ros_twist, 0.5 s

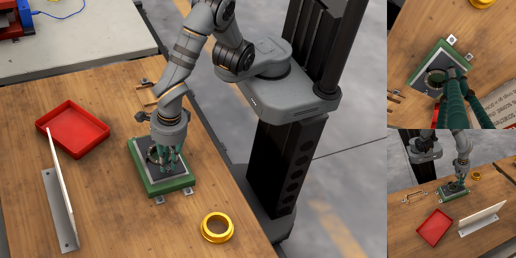R 482 201 84, 0 0 -100, 8 100 0, 20. Base. Camera 820 1041 1209, -30 -61 -73, -92 38 6

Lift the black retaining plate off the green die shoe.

twist: {linear: {x: 0.001, y: 0.001, z: 0.028}, angular: {x: -0.01, y: 0.00, z: -1.73}}
gripper: {position: 0.020}
cmd_vel: {linear: {x: 0.000, y: 0.000}, angular: {z: 0.000}}
